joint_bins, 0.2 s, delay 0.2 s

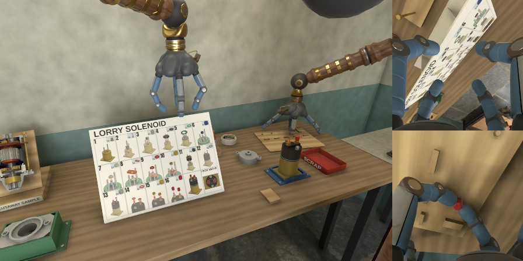R joints 44 75 -117 82 -104 62 -99, 698 -284 12, 0 0 -100, 81 -58 0, 11, tips 0 -15 163, 144 0 159, 0 15 162, -145 0 159. L joints 78 98 -99 129 -90 78 -49, 505 384 319, 0 0 -100, -17 -99 0, 83, tips 0 51 179, 52 0 179, 0 -51 178, -52 0 179. Torso joints 457. Base. Camera -191 553 569, 86 -28 -43, -32 -95 -3

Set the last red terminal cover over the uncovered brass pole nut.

129 129 128 130 129 129 129 0 128 128 128 124 128 131 128 128 129 132 128 131 128 128 128 128 128 128 128 109 128 128 128 128 128 128 128 128 128 128 128 128 128 128 128 128
